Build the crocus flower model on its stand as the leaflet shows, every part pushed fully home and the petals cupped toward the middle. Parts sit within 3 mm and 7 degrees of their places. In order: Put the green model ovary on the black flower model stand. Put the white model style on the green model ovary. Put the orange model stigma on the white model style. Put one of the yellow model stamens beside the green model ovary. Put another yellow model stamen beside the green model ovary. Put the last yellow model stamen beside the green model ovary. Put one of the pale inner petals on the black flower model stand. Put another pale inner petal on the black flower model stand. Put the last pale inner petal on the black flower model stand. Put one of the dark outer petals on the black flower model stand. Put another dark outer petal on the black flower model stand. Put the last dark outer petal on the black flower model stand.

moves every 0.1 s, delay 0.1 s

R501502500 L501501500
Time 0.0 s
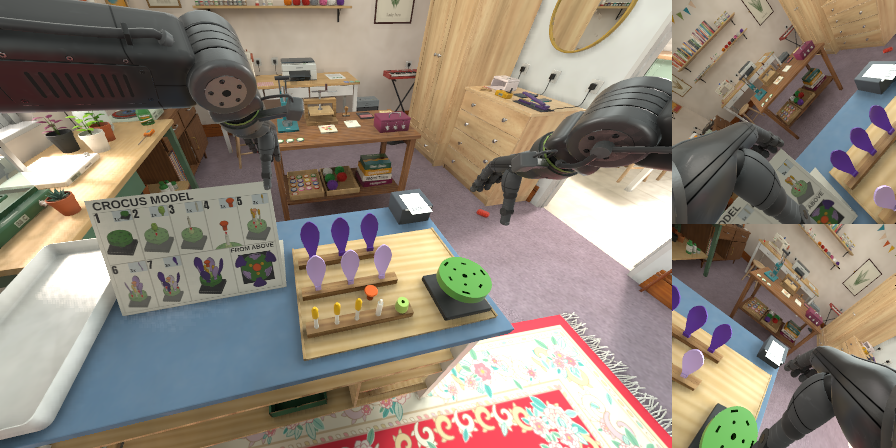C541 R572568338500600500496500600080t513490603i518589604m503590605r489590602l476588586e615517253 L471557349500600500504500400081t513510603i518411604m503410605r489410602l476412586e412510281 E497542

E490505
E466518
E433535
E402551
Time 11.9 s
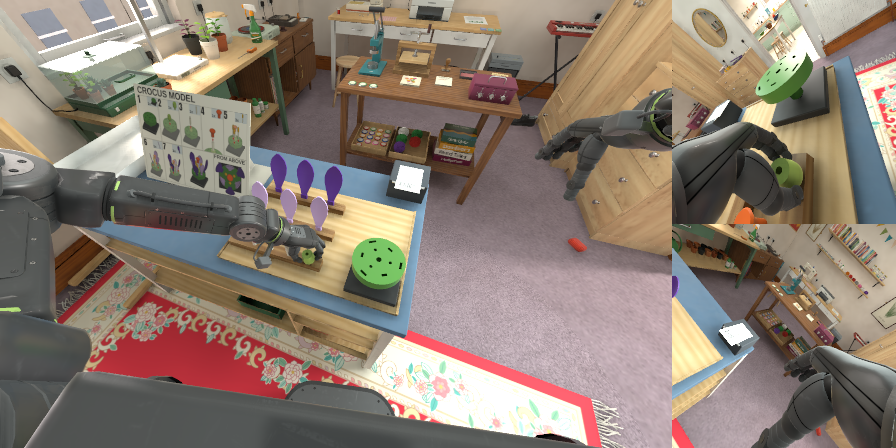C550 R590565325500600500513500599080t513490603i518589604m503590605r489590602l476588586e617513233 L483634328501600500404501471028t513480604i520440605m505439605r492466553l482467548e399555302 E507552

L500474499l500500499
L500474499t500498500m500501500
L500482499
hold
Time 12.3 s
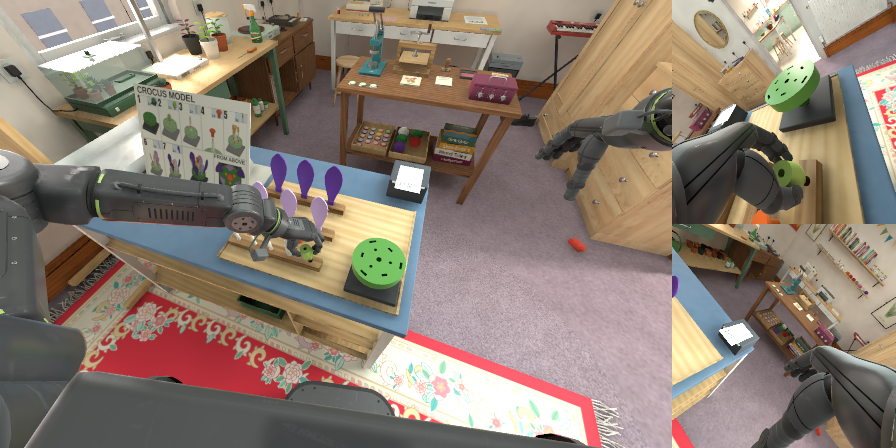C550 R590565325500600500513500599080t513490603i518589604m503590605r489590602l476588586e617513233 L482626329501600500404501471028t513480604i520440605m505440605r492465552l482467547e397553300 E507552

L500498499t500497500
hold
Li500501500m500502499
L501500499i500502500
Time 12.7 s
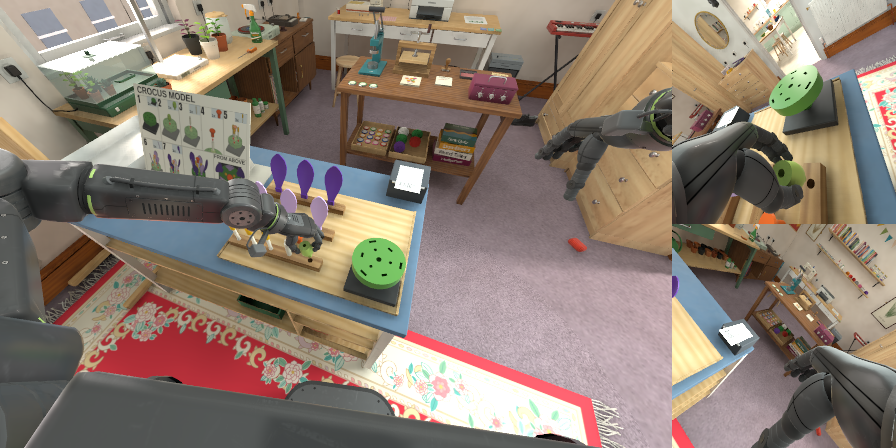C550 R590565325500600500513500599080t513490603i518589604m503590605r489590602l476588586e617513233 L482624328500600500404500471027t513480604i520440605m505439605r492465552l482467547e396552299 E507552

L508493499
L517485500500501501500m500502500
L528475498500502503500
L537470496499503504500
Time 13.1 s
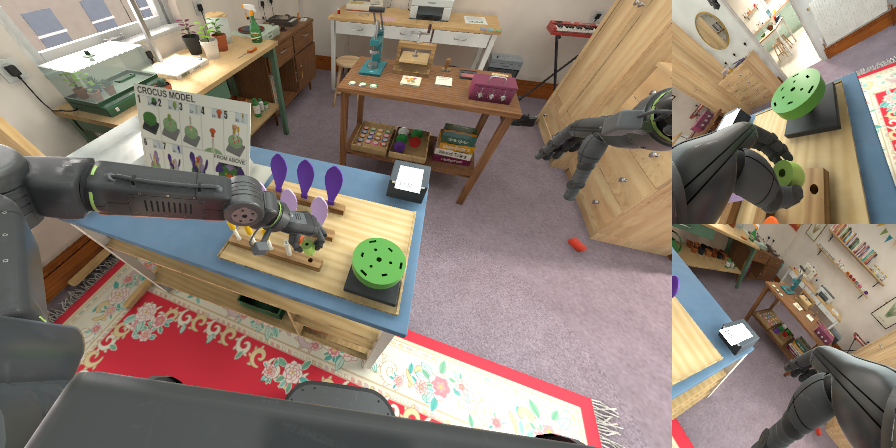C550 R590565325500600500513500599080t513490603i518589604m503590605r489590602l476588586e617513233 L484622329501600500404501471027t513480604i520441605m505440605r492465552l482467547e398551301 E507552

L544469491499504505500e539472523
L549474488498505506500
L552481485498505506500
L554487484498505506500
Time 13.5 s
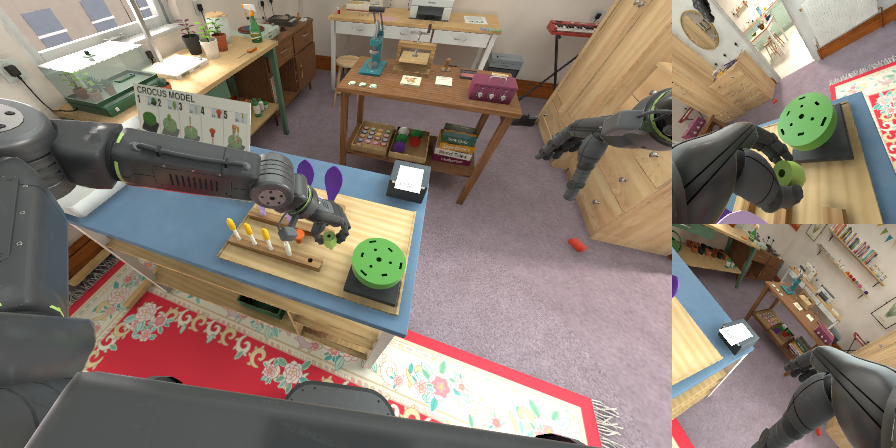C550 R590565325500600500513500599080t513490603i518589604m503590605r489590602l476588586e617513233 L497612327495600499403495475027t513480604i520441605m505440605r492465552l482467547e410543309 E507552

L554495484499504505500e557484518
L551501486499503504500
L540510490500502503500
L527515493
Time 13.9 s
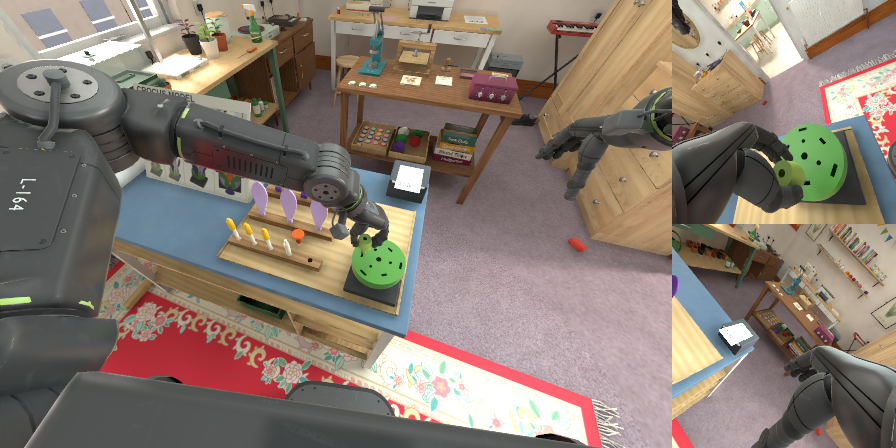C550 R590565325500600500513500599080t513490603i518589604m503590605r489590602l476588586e616513233 L518608321486599497403486481027t513480604i520441605m505440605r492465552l482467547e431539316 E507552

L513513497500501500500
hold
L500503499
Lt500496499
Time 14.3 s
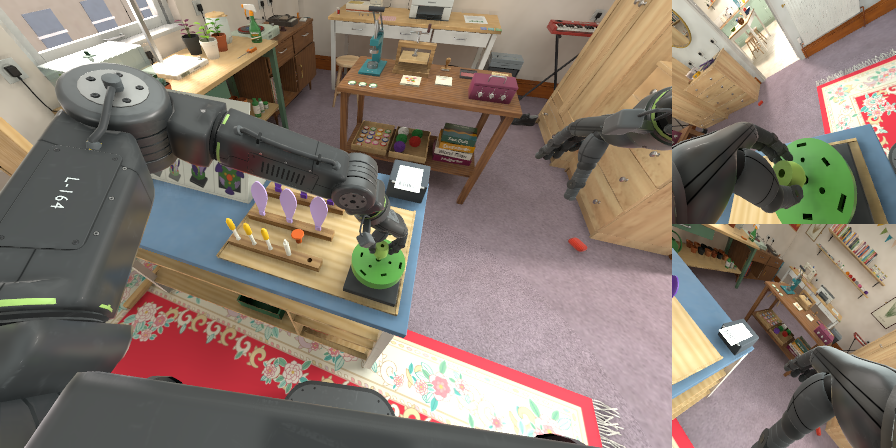C550 R590565325500600500513500599080t513490603i518589604m503590605r489590602l476588586e616513233 L525611319485599497403484482027t513480604i520441605m505440605r492465552l482467547e439541317 E507552

hold
hold
L499502500
L499503500
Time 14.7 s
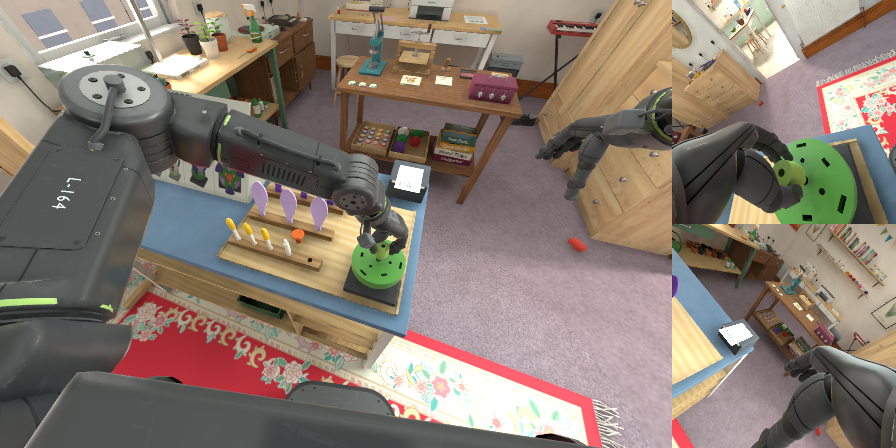C550 R590565325500600500513500599080t513490603i518589604m503590605r489590602l476588586e616513233 L525612319485599497403485482026t513479604i520441605m505440605r492465552l482467547e439541318 E507552

L499504500
L499504500
L499504499
L499504499
